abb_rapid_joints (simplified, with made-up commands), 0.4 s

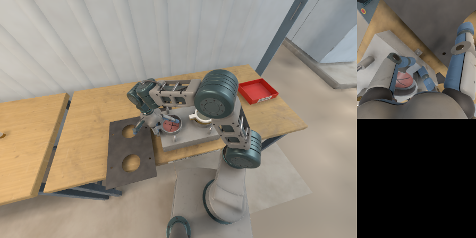R joints 15 -90 28 91 9 65 46, 350 337 84, 4 -10 -99, 93 36 1, 15, tips 0 -16 156, 117 0 145, 0 18 156, -117 0 145. Torso joints 575. Base. Head 7 55. Camera 11 173 686, 56 7 -82, 13 -99 0
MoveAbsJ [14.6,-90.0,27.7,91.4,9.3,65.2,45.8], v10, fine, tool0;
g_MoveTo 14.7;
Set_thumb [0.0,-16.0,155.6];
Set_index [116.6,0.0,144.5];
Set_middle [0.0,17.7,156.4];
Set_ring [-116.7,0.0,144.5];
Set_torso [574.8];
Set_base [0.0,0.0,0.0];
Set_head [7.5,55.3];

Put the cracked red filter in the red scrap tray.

MoveAbsJ [14.6,-90.0,27.3,91.4,9.4,65.6,45.6], v10, fine, tool0;
g_MoveTo 0.4;
Set_thumb [0.0,15.8,132.8];
Set_index [105.4,0.0,152.4];
Set_middle [0.0,-29.3,113.4];
Set_ring [-105.3,0.0,152.8];
Set_head [7.4,55.3];
